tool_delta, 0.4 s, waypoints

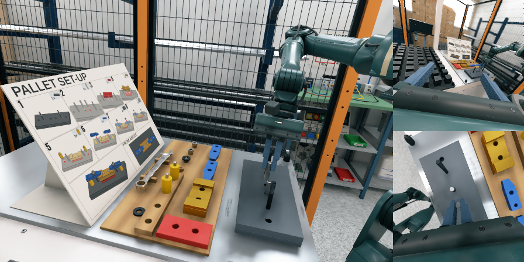R 205 289 545, -13 94 -31, -93 0 38, 10. L 370 89 -32, -72 7 70, 70 -3 72, 110. Base. Camera 376, 3 37 93, 100 -8 0

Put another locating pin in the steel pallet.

R496497505500500500496 L500500500 B500500500
